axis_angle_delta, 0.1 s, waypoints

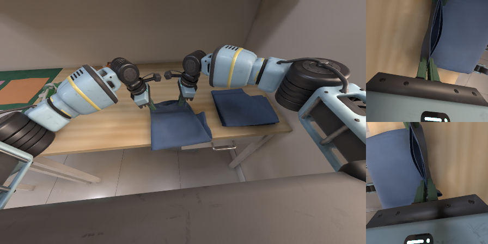R 609 -36 873, 5 27 -96, 99 10 8, 6. L 594 95 871, 10 -25 -96, -99 -8 -8, 5. Base. Head -6 54. Camera 186 -7 1302, 58 -6 -81, -10 -100 0

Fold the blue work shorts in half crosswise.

right position: 0.4 0.1 -3.5; rotation: -0.07 1.00 -0.01 2.5; gripper: 0.6
left position: 0.3 0.0 -3.6; rotation: -0.11 0.98 0.15 2.6; gripper: 0.0
base: 0.0 0.0 0.0
head: 0.3 -0.2
